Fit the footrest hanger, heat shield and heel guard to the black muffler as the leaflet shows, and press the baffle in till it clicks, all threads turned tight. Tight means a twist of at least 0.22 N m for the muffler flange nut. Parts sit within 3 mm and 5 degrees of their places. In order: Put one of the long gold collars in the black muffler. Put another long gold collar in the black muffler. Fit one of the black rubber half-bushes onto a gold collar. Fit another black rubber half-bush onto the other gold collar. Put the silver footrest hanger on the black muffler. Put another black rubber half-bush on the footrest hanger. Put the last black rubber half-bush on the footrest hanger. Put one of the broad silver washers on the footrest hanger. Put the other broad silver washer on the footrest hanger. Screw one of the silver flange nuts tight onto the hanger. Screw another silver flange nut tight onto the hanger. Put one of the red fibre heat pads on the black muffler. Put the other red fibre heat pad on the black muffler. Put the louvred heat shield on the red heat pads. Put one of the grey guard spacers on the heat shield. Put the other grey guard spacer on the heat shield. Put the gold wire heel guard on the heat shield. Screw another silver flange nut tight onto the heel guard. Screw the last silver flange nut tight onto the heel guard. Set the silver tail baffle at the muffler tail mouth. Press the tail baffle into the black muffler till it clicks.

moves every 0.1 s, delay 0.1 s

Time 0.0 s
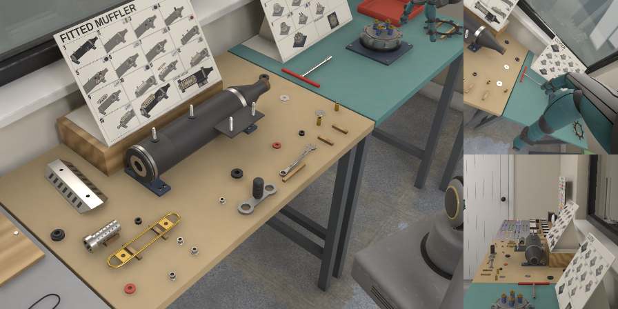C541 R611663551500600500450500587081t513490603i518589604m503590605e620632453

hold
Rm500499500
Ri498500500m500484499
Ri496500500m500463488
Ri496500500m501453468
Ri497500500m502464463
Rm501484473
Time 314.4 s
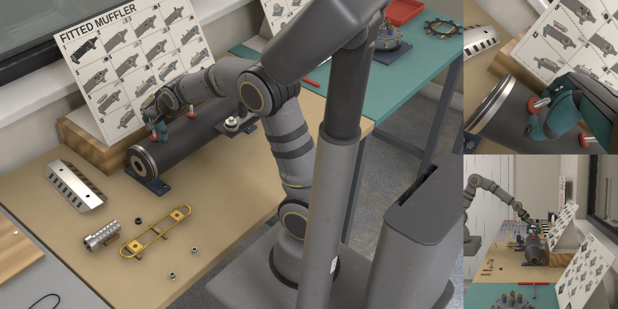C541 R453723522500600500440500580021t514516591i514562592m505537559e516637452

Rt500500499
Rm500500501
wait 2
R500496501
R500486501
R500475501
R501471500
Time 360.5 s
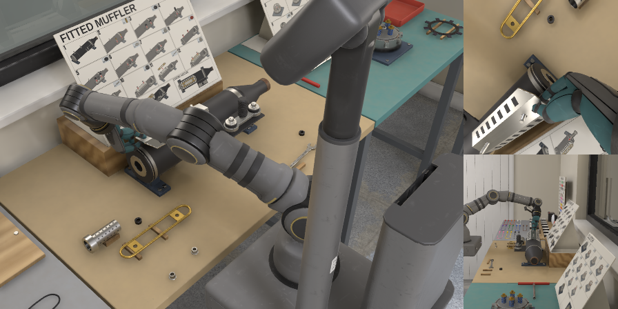C541 R446716515567537564475593472000t513540602i513548604m506538553e483664452

R501500501485500514500
R500500500488500511500
R500499500493500507500
R499500499
hold
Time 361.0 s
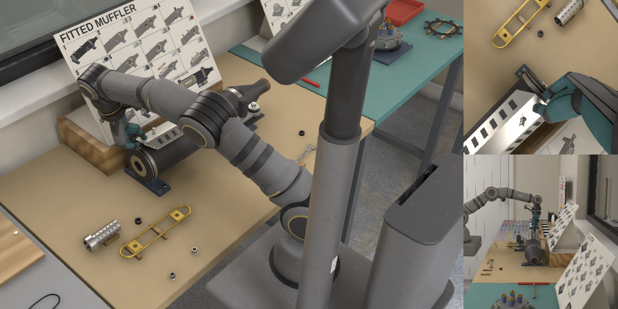C541 R446717515559560555460580456000t512541601i513549604m506538553e489658456

Rt506528480i507469480
hold
R500499500500500500500
hold
hold
Rt506527482
R500499500500500500500
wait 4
R500501500t503514492i503483492
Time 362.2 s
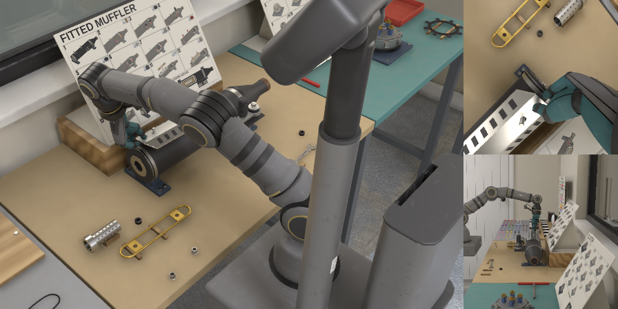C541 R446717515558559555459580456000t513541601i514549604m506538553e489658456

R500502499498500500500t500499500i500501500
Rt500498500i500501500
R500501499498501501500t500498500i500501500
Ri500500499
Rt500499500i500501500
Rt500499500i500502500
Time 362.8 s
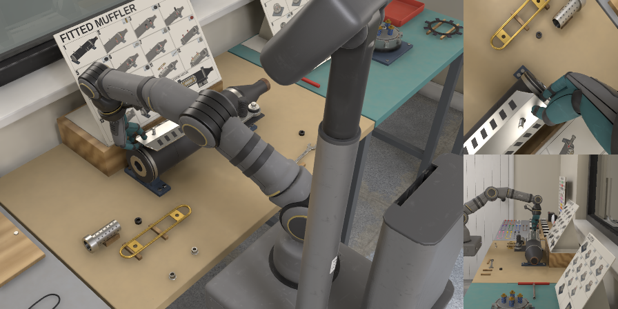C541 R446718515558561554458579455000t512537602i513552605m506538553e489658457

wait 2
R500499500
R499499498
R496499495i500499499
R492499491
R489499488i500498499
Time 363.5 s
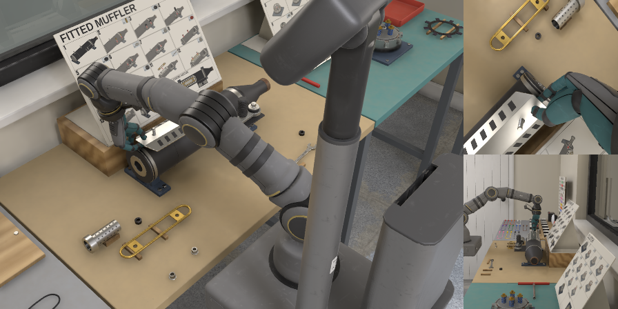C541 R445717514558561553458579455000t512536602i513555605m506538553e489658457

R487493486498500501500t500491501i500502500m500499504
R488485486495500504500t500489502i500503501m500500505
R490475489491500509500t500486502i499506501m500500505
R494468494487500512500i499503501m500500505
R497467497486500513500t500492501i499503500m500500502
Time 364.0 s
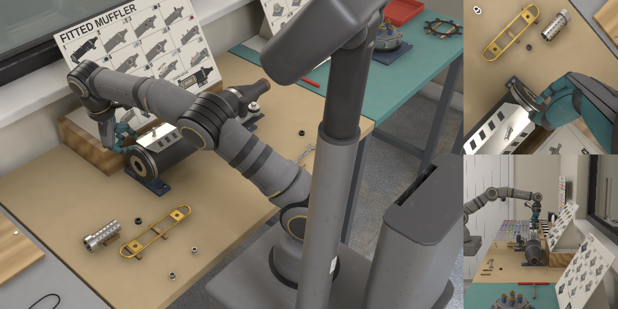C541 R440713508555566550455575451008t512527603i513557605m506537558e488659456

R499472499488500511500i500502500m500500502
R500480500491500508500m500500502
R500489500
hold
hold
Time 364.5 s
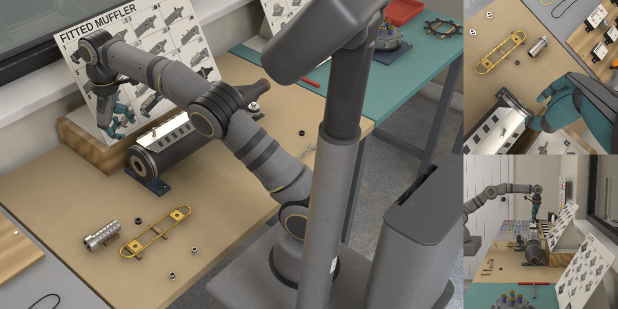C541 R438703507544581538445558440018t512519604i513561605m506537561e493656461

hold
Rt500499500
Rt500496501i500504501
Rt500488502i499513502
Rt500479500i500522500
Rt501476498i501523497
Rt501482497i501515497
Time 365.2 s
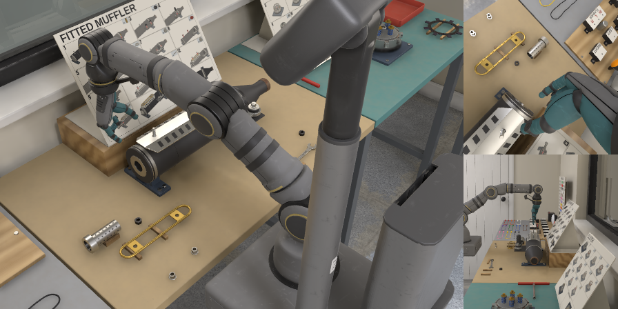C541 R438702507544581538445558440041t512504606i512578606m506537562e492656461

hold
hold
hold
R503512492496498504500t500506501i500498501
R505524483492497508500t500510498i500492501
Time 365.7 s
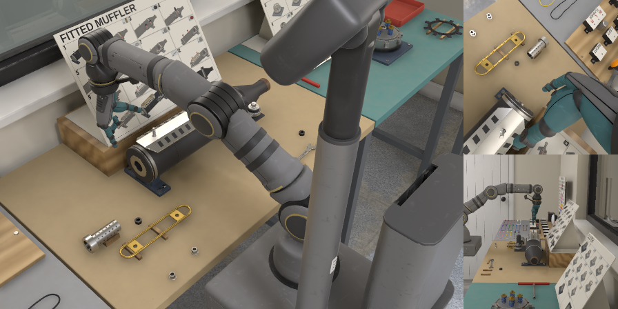C541 R438703507544582538445558440060t513490603i513589604m506537562e492656461

R507534476489496511500t500514493i500489496
R507538473488495512500t500514487i500488492
R507540472487494512500t500511489i500488487
R507540471486494512500t500511493i500490490
R507540472486495513500t500509497i500490494
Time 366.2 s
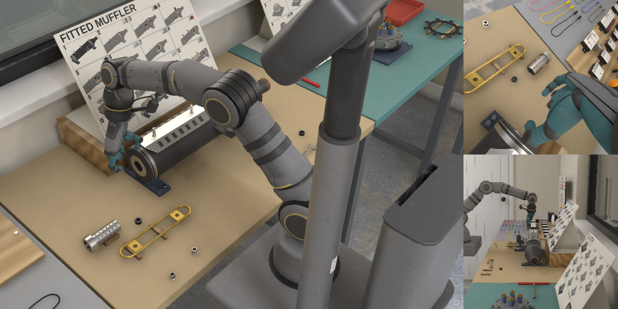C541 R440719495527593525442536427031t513510592i513570595m506537562e500648458

R507541472486495513500t500503499i500501500
R507541473487495513500t501508498i501496498m500500499
R507540474487495512500t500499500i500497500m500500501e501504509
R506535477489496511500t500501500i500495499
R505528481491497509500i500499500
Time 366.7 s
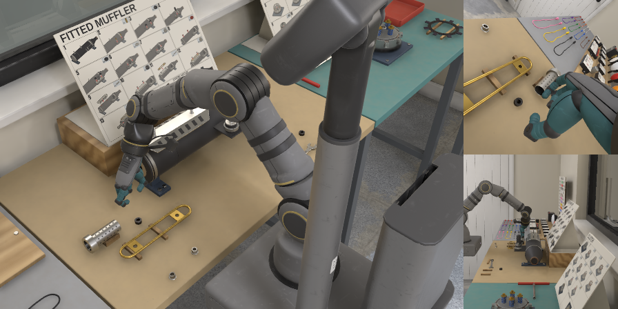C541 R442738481506600507444509418020t514518590i514563591m506537562e503647461

R503516489t501509498i502490497m500500498
R502507495497499502500t500499500i500499500m499500500
Rt500503499i500496499m499500500
Rt500497501i499504502
hold
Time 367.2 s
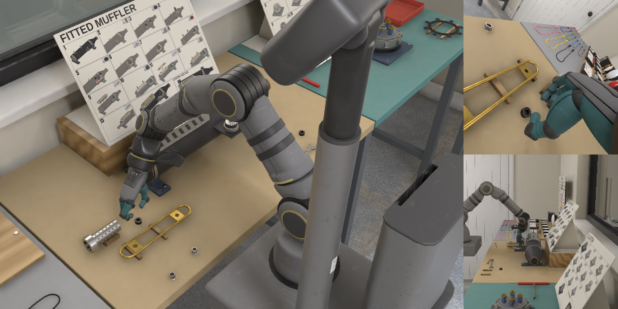C541 R443744477500600500446500416015t514520590i514558590m505537562e503648464

R500501501
R500510501
R500519501
R501523500
R501521500
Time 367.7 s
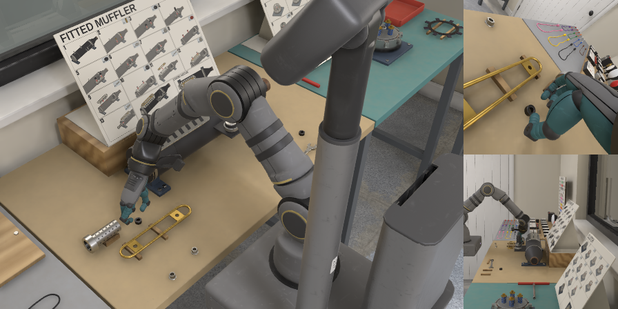C541 R443748477500600500446500416018t514519590i514561592m505537562e502650465

R501514500
hold
hold
Rt500503500i500497500
Rt501505500i501495500
hold
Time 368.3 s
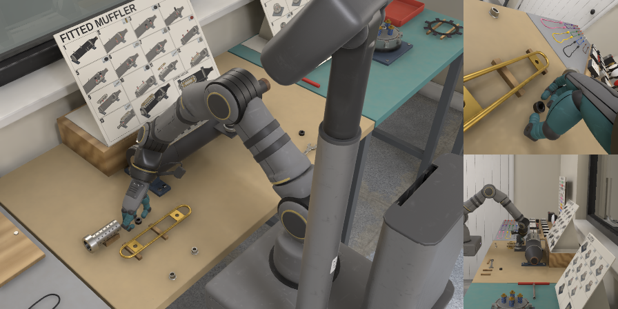C541 R443753477500600500446500416017t514519590i514560591m505537562e500653467

Rt500503500i500495500
R500500501i500496500
Rt500501500i500496501
Rt500502500i500496501
Rt500503500i500495500
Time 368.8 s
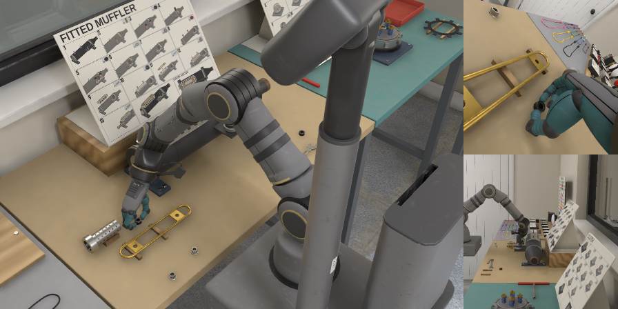C541 R443753477500600500446500416009t514524591i515554591m505537562e500653467

Rt500503500i501495500
Rt500500499i500499499
Rt500502498i500497498m501500498
Rt500504498m501500497
Rt500503499
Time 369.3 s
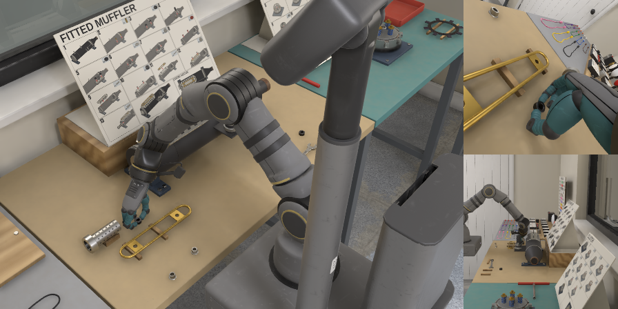C541 R443753477500600500446500416007t514525590i515551591m505537562e500653467

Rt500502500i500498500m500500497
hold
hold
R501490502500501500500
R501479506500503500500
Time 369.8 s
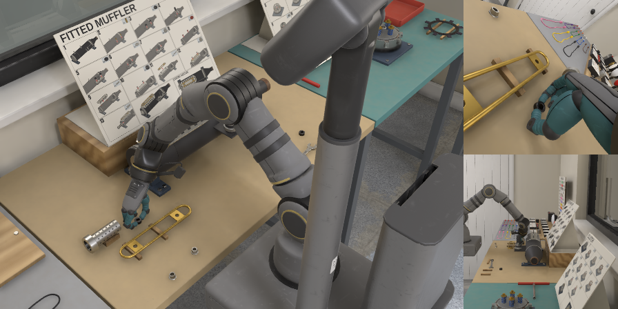C541 R443753477500600500446500416006t514525591i515551591m506537558e500653467

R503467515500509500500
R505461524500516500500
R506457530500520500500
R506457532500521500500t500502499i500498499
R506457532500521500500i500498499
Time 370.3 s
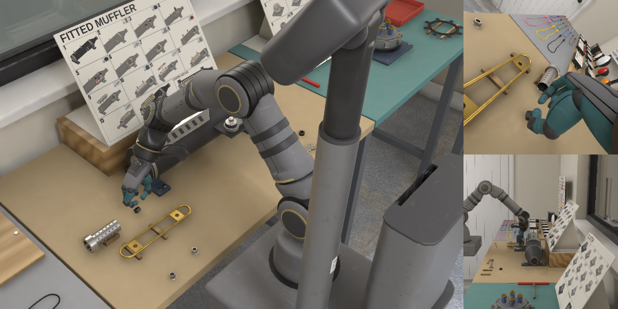C541 R445739485500600500432500427004t514527590i515549591m505537557e507646464

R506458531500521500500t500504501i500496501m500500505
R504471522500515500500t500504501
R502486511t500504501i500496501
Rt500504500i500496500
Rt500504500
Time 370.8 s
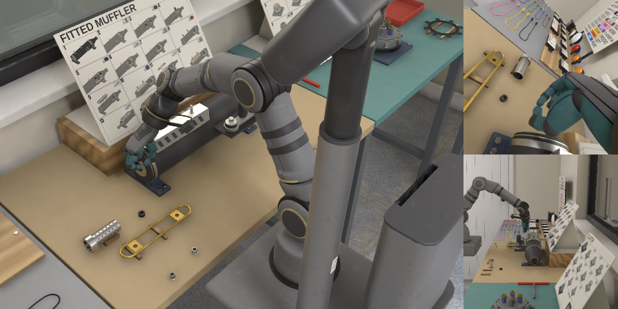C541 R447724496500600500415500447000t514531591i516545592m506537562e513641460

R500500500500500500500t500500499i500502500
R499509495500504500500t500493500i499509500
R498522487500508500500t500488500i499514499
R497535478500513500500t499486501i498514499
R496542473500516500500
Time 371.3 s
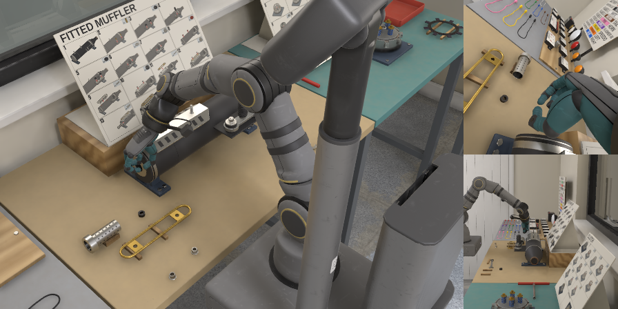C541 R446727494500600500413500451004t514528591i515551592m506537562e513641460

R496540475500515500500t499496500
R497533480500513500500t500499499
R499521487500508500500
R500510494
hold
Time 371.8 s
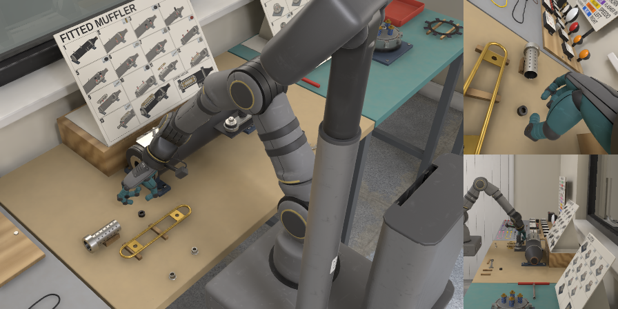C541 R444743484501600500405500470017t514519590i514560591m506537562e511641459

hold
hold
R500510500
R500520500
R500524501
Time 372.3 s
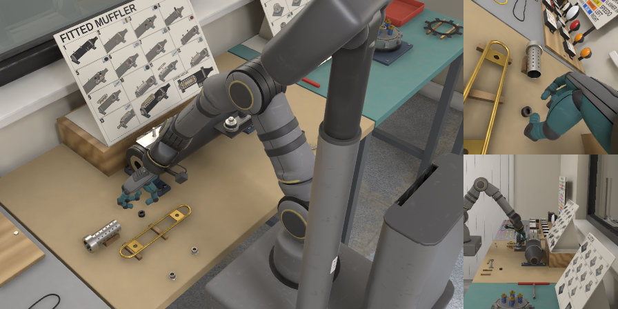C541 R444746483500600500405500470017t514519590i514560591m506537562e511642460

R501521501
R501513500500500501500
R500506500
hold
Rt500502500i500498500
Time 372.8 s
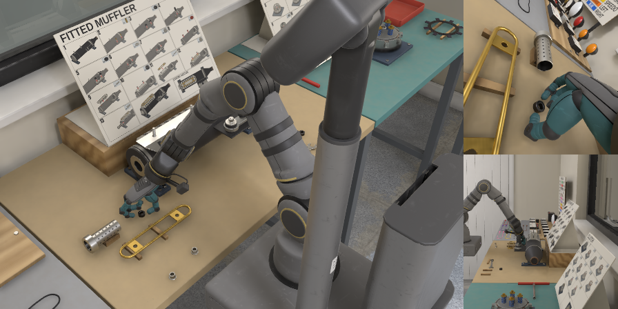C541 R444753483500600500405500470017t514519590i514560591m506537562e508645464

Rt501505500i501496500
hold
Ri500496500
Ri500496500
Rt500501500i500496500
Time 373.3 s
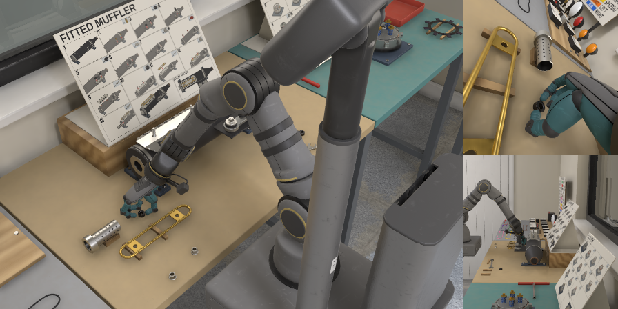C541 R444753483500600500405500470010t515523590i514556591m506537562e508646464

Rt500502500i501496500
Rt500503500i501496500
Rt500503500i500496500
Rt500500499i500499500
Rt500502498i500498498m500500498
Rt500505497i501496497m500500497
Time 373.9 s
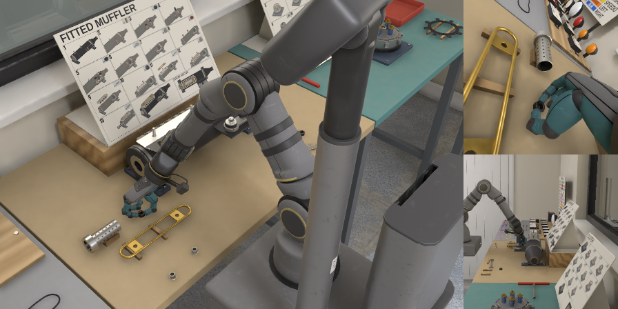C541 R444753483500600500405500470007t515525591i515551592m506537562e508645464

hold
Rt501505498i501495498m500500497
Rt501505499
Rm500500497
hold
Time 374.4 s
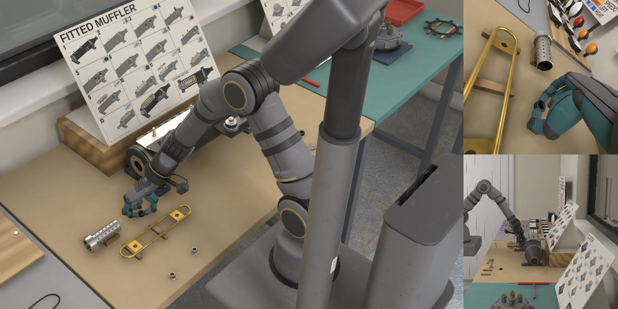C541 R444753483500600500405500470006t515526590i515551591m506537558e508646464

hold
R501497501t501505498i501494498m500500498
R501495501
R501491501
R500489500t500506498m500500498
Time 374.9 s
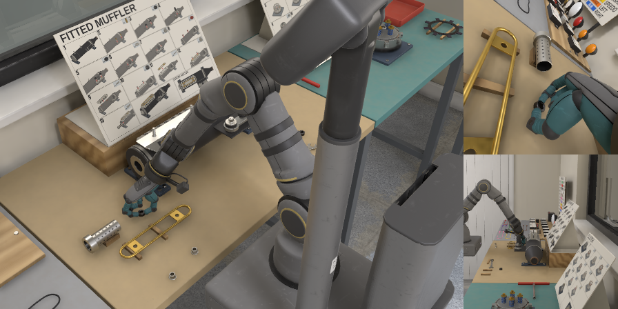C541 R444752483500600500405500470006t515526590i515551591m506537555e508645464

R500491501
hold
hold
hold
R500505500
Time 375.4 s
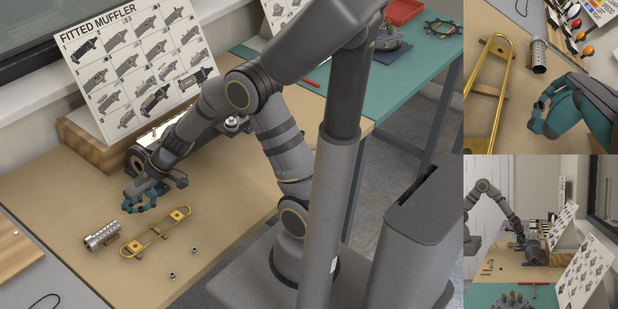C541 R444749484500600500405500470005t515526590i515551591m506537553e509644462

R500509500t501504499i501495498m500501499
R500510500
R500508501t500503499i500497498
Rt500501499i500499499m500499501
R500502500t500500499i500501500
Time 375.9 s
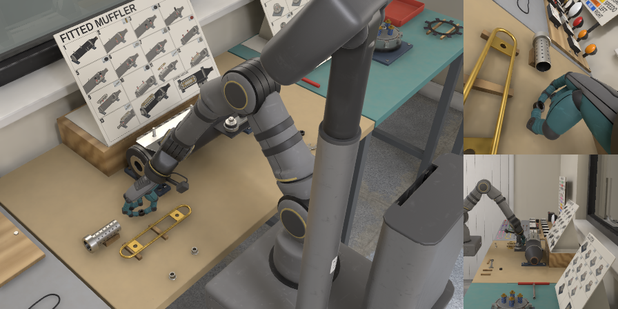C541 R444752483500600500405500470006t515526590i515551591m506538552e508645464

Rt500499500i500501500
Rt500498500i500502500
Rt500498500i500502500
Rt500498500
R500500501i500502500
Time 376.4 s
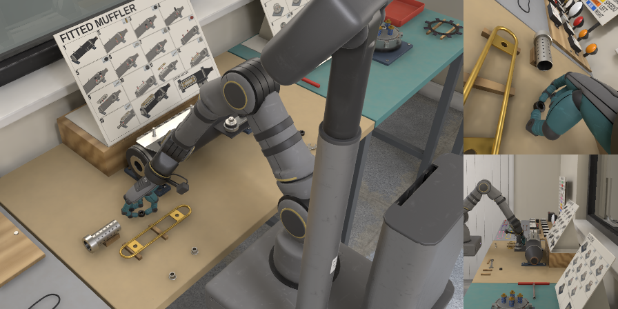C541 R444753483500600500405500470009t515524590i515553591m506537553e508646465

R500500502t500501500
Rt500501500
hold
hold
Rt500505501i500496501m500500509
hold
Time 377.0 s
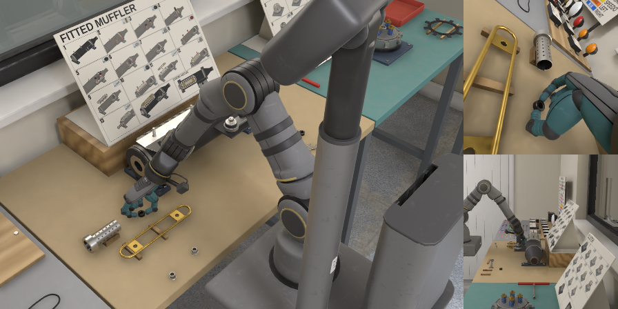C541 R444753484500600500405500470009t515524590i515554591m506537554e508646465

Rt500504500i500496500
Rt500500499i500499499
Rt500502498i500497498m500500498
hold
Rm500500497
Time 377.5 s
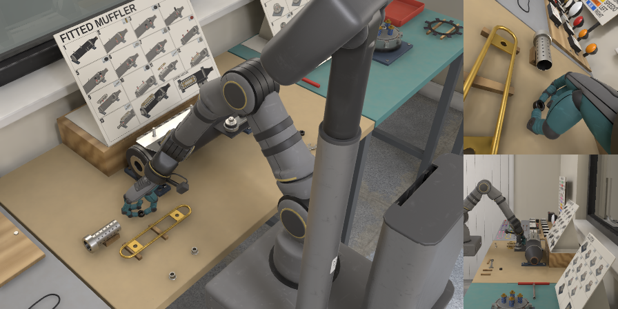C541 R444753484500600500405500470006t514526590i515552591m506537561e508646465

Rm500500497
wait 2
R500497501m500500497
R500493501
R500487500
R501485500
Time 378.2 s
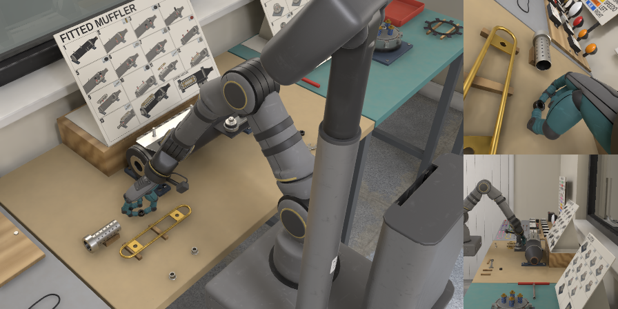C541 R444752484500600500405500470006t514526590i515552591m506537556e508645464

R501488500
hold
hold
R500500501
hold
R500498502500501499500
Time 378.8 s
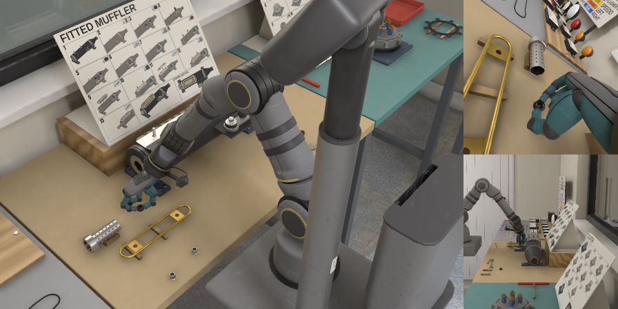C541 R444748484500600500405500470006t514526590i515552591m506537555e510643462

R502487509500505499500
R503474517500509500500
R505462525500513500500
R506456530500515500500
R506452532500517500500
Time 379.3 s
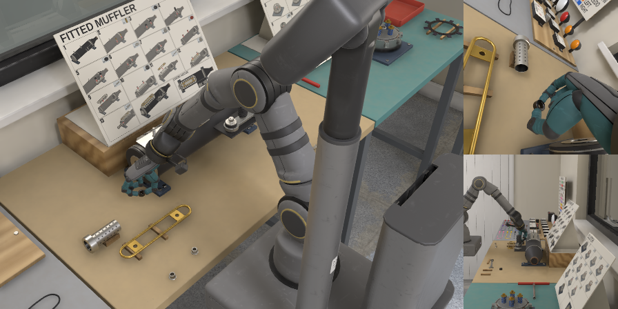C541 R446738490500600500402500482006t514526590i515552591m506537555e513640459

R506451532500517500500
R506452533500517500500
R506455533500518500500
R507466535500518500500
R507479535500519500500
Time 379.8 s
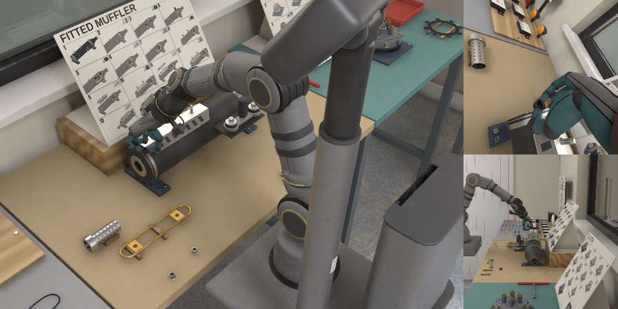C541 R448717505500600500400500509006t514526590i515552591m506537555e519636453

R507491536500519500500
R507497534500518500500
R506499529500515500500
R505500522501511500500
R502500512
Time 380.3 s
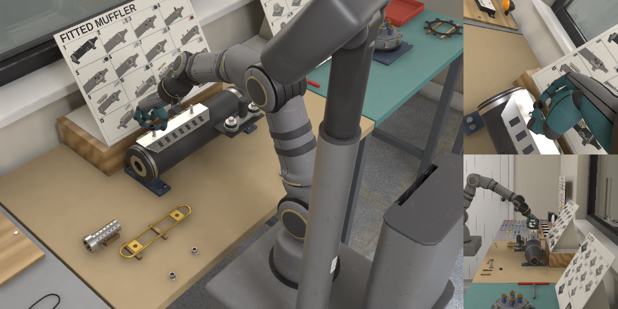C541 R452713519500600499406500535006t514526590i515552591m506537555e519636454

R501500506501503500500
hold
hold
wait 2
R500501500
R500502500
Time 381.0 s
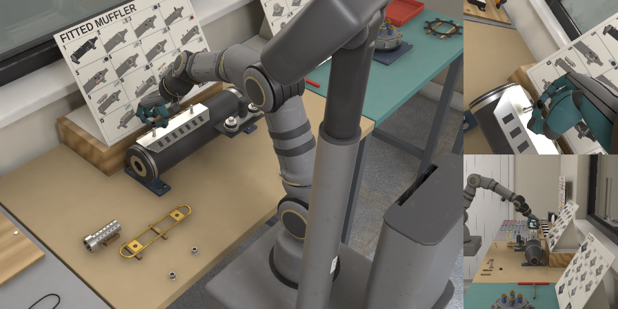C541 R452714522500600500408500539006t514526590i515552591m506537555e518637455

R500504500
R500505500
R500506500
R500506500
R500507501
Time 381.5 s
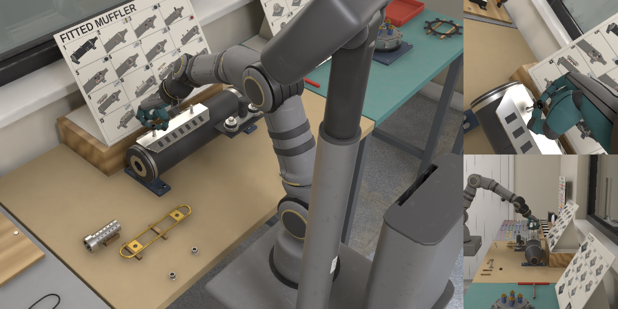C541 R452716521500600500408500539006t514526590i515552591m506537555e518637455

R500507501
R500507500
R501507500
R501507500
R500506501
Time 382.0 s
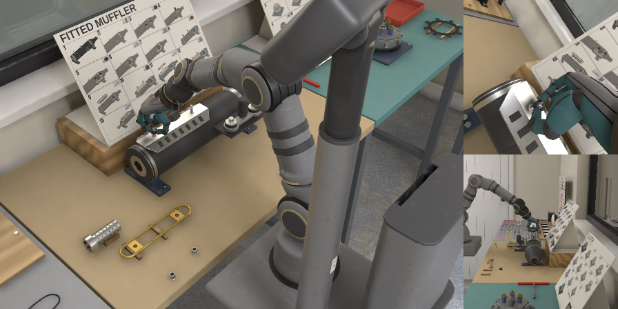C541 R452719521500600500408500539006t514526590i515552591m506537555e517637456

R500506501
R500506500
hold
hold
hold
